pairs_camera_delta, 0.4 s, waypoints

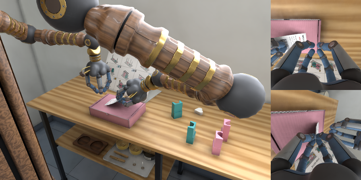R -78 46 1033, -68 35 64, -3 -89 46, 3, tips 0 -11 178, 11 0 178, 0 11 179, -11 0 179. L -199 -1 1089, 5 87 49, -96 17 -20, 18, tips 0 19 179, 18 0 179, 0 -19 179, -19 0 179. Base. Camera 1425, -4 -88 -47

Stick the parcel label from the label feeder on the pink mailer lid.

R: position x=+11 y=+19 z=+3 rotation rx=-0.1 ry=+0.1 rz=-0.1 grip=-3 thumb thumb_x=+0 thumb_y=+5 thumb_z=-3 index index_x=-8 index_y=+0 index_z=-4 middle middle_x=-1 middle_y=-9 middle_z=-5 ring ring_x=+7 ring_y=-1 ring_z=-4 | L: position x=+46 y=+34 z=-12 rotation rx=+0.1 ry=+0.1 rz=-0.1 thumb thumb_x=+0 thumb_y=+0 thumb_z=+0 index index_x=+0 index_y=+0 index_z=+0 middle middle_x=+0 middle_y=+0 middle_z=+0 ring ring_x=+0 ring_y=+0 ring_z=+0 | base forward=+0 left=+0 turn_left=+0.0
